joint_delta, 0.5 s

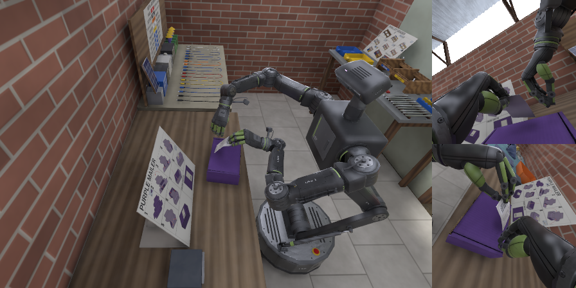R joints 97 46 -95 86 116 -58 -43, 540 -158 124, 8 1 -100, 26 96 3, 0, tips 15 43 124, 22 53 125, 4 50 125, -12 51 122, -27 53 109. L joints 68 10 -96 114 -35 -103 97, 495 -63 170, 90 -13 -42, -44 -11 -89, 0, tips 15 -43 123, 21 -52 126, 4 -57 124, -12 -56 121, -27 -51 109. Torso joints 305. Base. Camera 610 758 905, -4 -73 -68, -100 1 4

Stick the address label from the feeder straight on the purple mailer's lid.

R500499500501499501502500t501504499i500498499m500499500r500500500l500500500 L499504498501498502503501t503492497i499510496m500503499r500500500l500500500 B500500500
